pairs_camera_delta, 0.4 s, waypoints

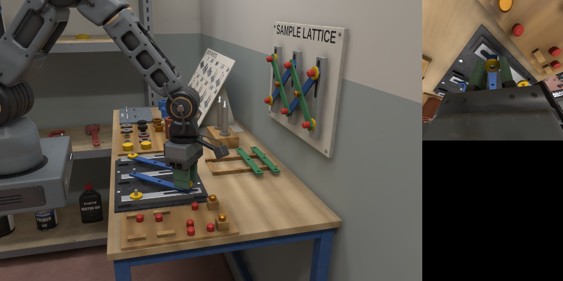R -61 95 872, 0 94 34, -37 32 -87, 27. Base. Camera 440, 0 -94 -34

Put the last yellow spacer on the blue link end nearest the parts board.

position x=+0 y=+10 z=+4 rotation rx=+0.0 ry=+0.2 rz=+0.0 grip=-27 | base forward=+0 left=+0 turn_left=+0.0
